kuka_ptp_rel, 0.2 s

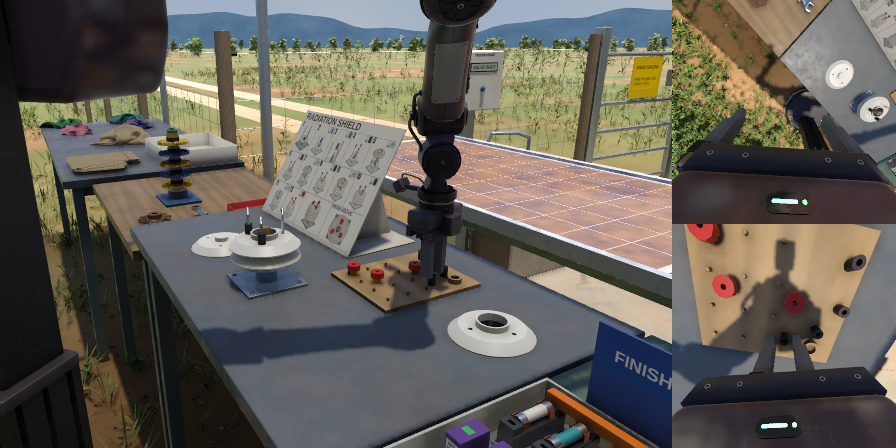R joints 79 63 -123 80 -48 2 44, 427 -445 41, 0 0 -100, 91 -42 0, 24. L joints -25 136 32 104 -76 39 132, 461 316 444, 0 0 -100, 0 -100 0, 110. Torso joints 906. Base. Camera -511 -593 440, 89 32 -32, 34 -94 0

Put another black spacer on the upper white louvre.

R: PTP_REL {A1 -0.99, A2 -0.23, A3 0.05, A4 -0.44, A5 1.24, A6 -0.01, A7 -0.06}
R: GRIP(0.1)
L: PTP_REL {A1 0.07, A2 -0.06, A3 -0.01, A4 0.08, A5 -0.03, A6 -0.02, A7 0.01}
